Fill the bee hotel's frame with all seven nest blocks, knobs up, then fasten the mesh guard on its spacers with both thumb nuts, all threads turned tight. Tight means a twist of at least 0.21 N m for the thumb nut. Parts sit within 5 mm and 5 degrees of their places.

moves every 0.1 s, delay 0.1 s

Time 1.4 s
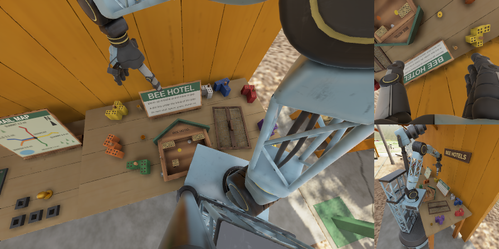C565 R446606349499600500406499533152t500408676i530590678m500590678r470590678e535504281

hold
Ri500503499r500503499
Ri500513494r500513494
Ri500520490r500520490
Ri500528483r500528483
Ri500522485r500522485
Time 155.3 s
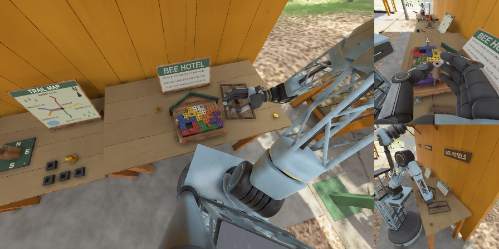C565 R556644348405530496495496600017t500480676i530517678m500520679r470518678e598519305

hold
hold
Rt500499500i500502501
Rm500499500
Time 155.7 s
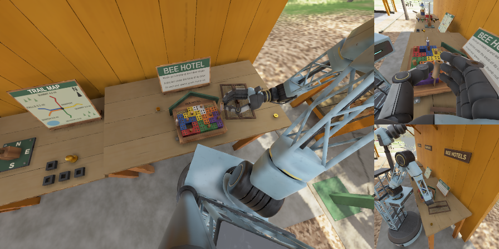C565 R556645348405530496495496600015t500481676i530517678m500519678r470518678e598519306

hold
hold
hold
hold
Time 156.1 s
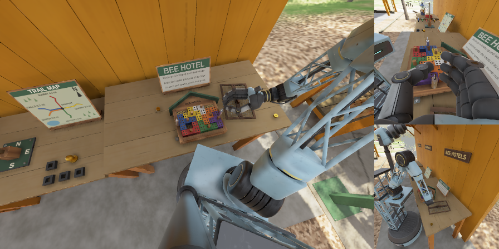C565 R556645348405530496495496600015t500480676i530518678m500518678r470518678e598519306

R500496500
R500492500
R500494499
R500498499
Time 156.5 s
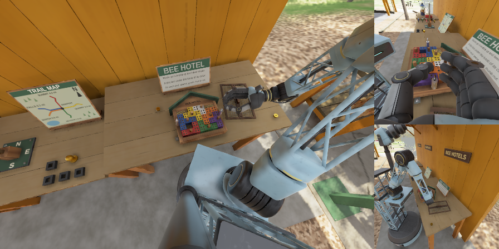C565 R556642348405530496495496600015t500480676i530518678m500518678r470518678e598518304

R500500500
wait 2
R501500501500500501500
hold
R501502501500500501500
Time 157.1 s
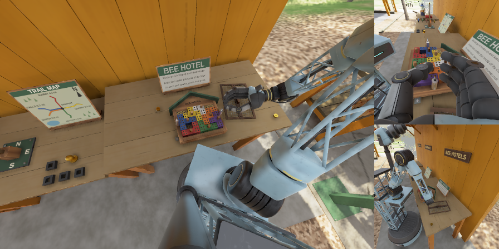C565 R556642348405530496495496600015t500480676i530518678m500518678r470518678e598518304

R500503500
R500504500
R500504500
hold
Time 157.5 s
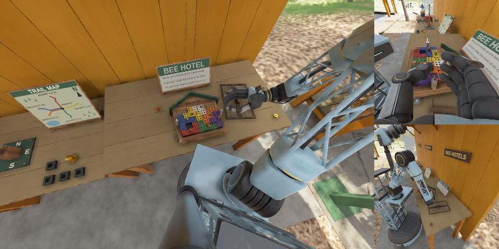C565 R556644348404529496495496600015t500480676i530518678m500518678r470518678e599519305

hold
hold
R500496500
R500492500
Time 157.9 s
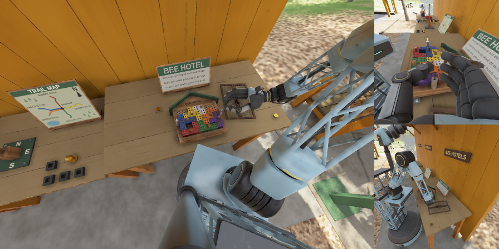C565 R556644348404529496495496600015t500480676i530518678m500518678r470518678e599520306

R500493500
hold
R500500500
hold
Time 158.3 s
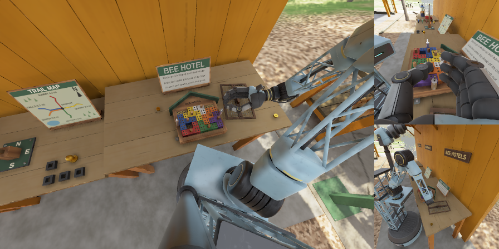C565 R556642348404529496495496600015t500480676i530518678m500518678r470518678e598518304

R500500500t500499500i500501500m500501500r500501501
R505503506501495495500t500495500i500505500m500505500r500504501
R509505511501489490500t500494500i500506500m500506500r500506500
R511507514502485488500
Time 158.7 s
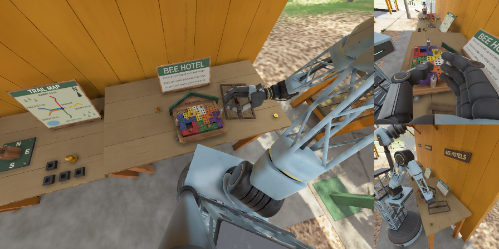C565 R557643349406534492490496599020t500478676i530521678m500521678r470520678e597519305

R511509514503485488500
R511509514503485488500
R510509514504485488500
R511509514505486488500
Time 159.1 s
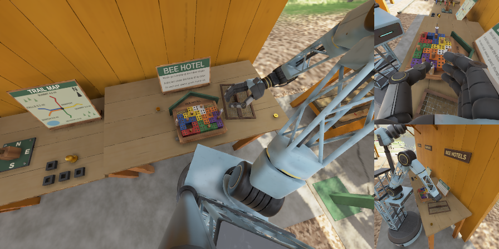C565 R562647355417550474467496594027t500474676i530524678m500524678r470524678e593519309

R511509514506486488500
R510509513506485488500
R510509513506485489500
R510510513507485490500
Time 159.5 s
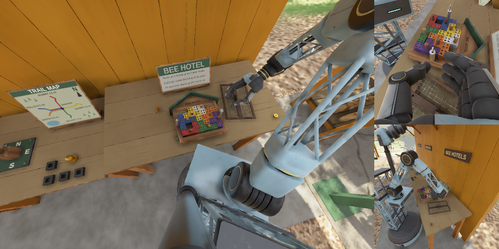C565 R568652361436567461445495583027t500474676i530524678m500524678r470524678e588521313

R510510513508486490500e485499506
R510510513509486490500
R510509512509485490500
R511510512510485491500
